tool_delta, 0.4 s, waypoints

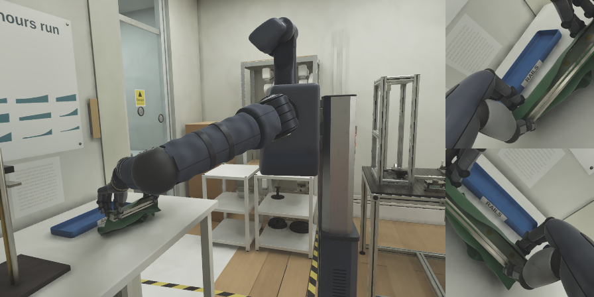R -290 339 1083, -19 97 13, -94 -22 27, 17, tips 22 28 125, 22 62 128, 8 57 129, -13 47 121, -28 49 110. L -376 340 941, -19 98 11, 65 20 -73, 17, tips 19 -24 126, 21 -58 128, 2 -54 129, -13 -48 122, -28 -49 109. Base. Camera 421, -1 14 99, 100 4 0

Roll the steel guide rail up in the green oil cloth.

R491565453483497496485t499549476i497469486m497481490r500500500l500501500 L487440452517495498486t502449476i497533485m503518490r500501500l500499500 B500500500
